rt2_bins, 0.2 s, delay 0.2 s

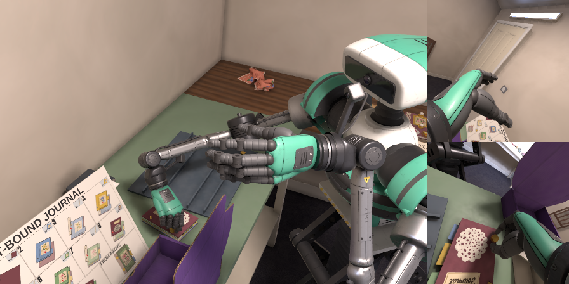R 517 -189 45, 1 1 -100, -39 92 0, 13, tips 15 27 124, 15 66 125, 6 44 66, -10 42 59, -21 41 54. L 500 179 610, 73 -67 -11, -68 -70 -22, 96, tips 15 12 123, 21 -106 124, 4 -106 125, -13 -107 122, -28 -104 102. Base. Camera 708 705 979, -27 -79 -56, -96 28 6

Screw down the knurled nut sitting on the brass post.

0 128 127 128 126 128 129 216 128 128 128 128 128 128 128 128 128 128 128 129 128 128 129 128 128 128 128 128 128 0 128 128 128 128 128 128 128 128 128 128 128 128 128 128 128 128 128 128
